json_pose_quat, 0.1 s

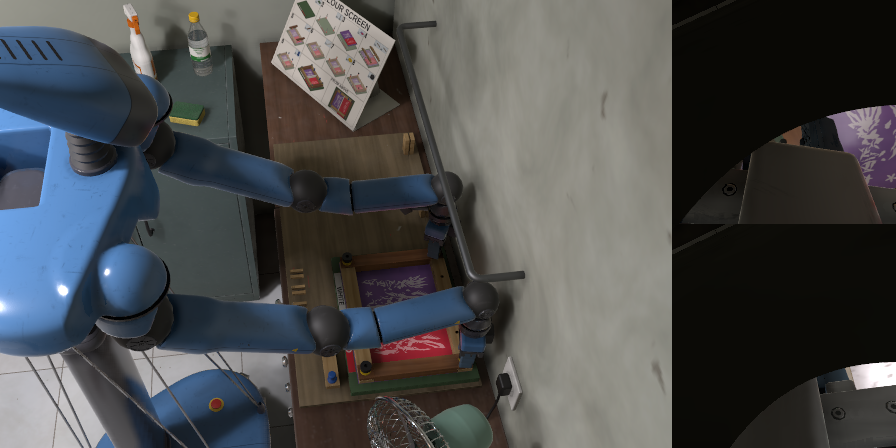R 722 -158 79, 0 0 -100, -20 -98 0, 33. L 723 149 79, 0 1 -100, -53 -85 -1, 33. Base. Camera 329 -935 1547, 8 63 -77, 99 -13 0
{"right": {"position": [0.722, -0.158, 0.079], "rotation": [0.001, 0.995, -0.099, 0.000], "gripper": 0.033}, "left": {"position": [0.723, 0.149, 0.079], "rotation": [0.003, -0.962, 0.273, 0.000], "gripper": 0.033}, "base": [0.000, 0.000, 0.000]}

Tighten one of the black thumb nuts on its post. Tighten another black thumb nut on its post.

{"right": {"position": [0.722, -0.157, 0.078], "rotation": [0.001, 0.988, 0.157, 0.000]}, "left": {"position": [0.723, 0.149, 0.078], "rotation": [0.003, -1.000, 0.019, 0.001]}}
